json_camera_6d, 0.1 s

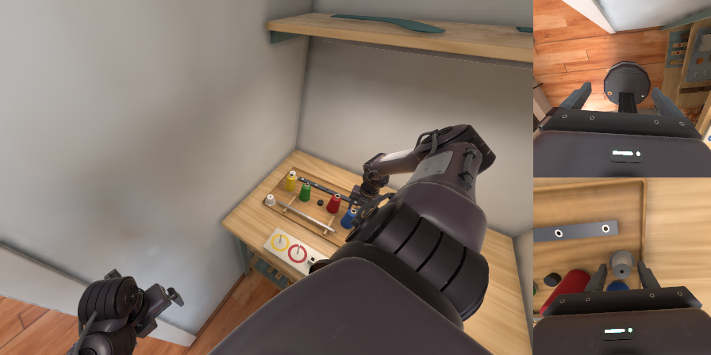R 409 147 870, -1 70 71, 83 40 -39, 55. L -277 363 490, 0 71 71, 73 -48 48, 110. Base. Head -43 45. Camera 1585, 0 -70 -71
{"right": {"position": [0.409, 0.147, 0.870], "rotation": [0.557, -0.587, 0.588, 0.831, 0.399, -0.388], "gripper": 0.055}, "left": {"position": [-0.277, 0.363, 0.490], "rotation": [-0.683, -0.517, 0.516, 0.731, -0.484, 0.482], "gripper": 0.110}, "base": [0.000, 0.000, 0.000], "head": [-0.751, 0.787]}

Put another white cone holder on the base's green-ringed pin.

{"right": {"position": [0.408, 0.148, 0.870], "rotation": [0.557, -0.587, 0.588, 0.831, 0.399, -0.388], "gripper": 0.028}, "left": {"position": [-0.277, 0.363, 0.490], "rotation": [-0.683, -0.518, 0.515, 0.731, -0.485, 0.481], "gripper": 0.110}, "base": [0.000, 0.000, 0.000], "head": [-0.749, 0.785]}
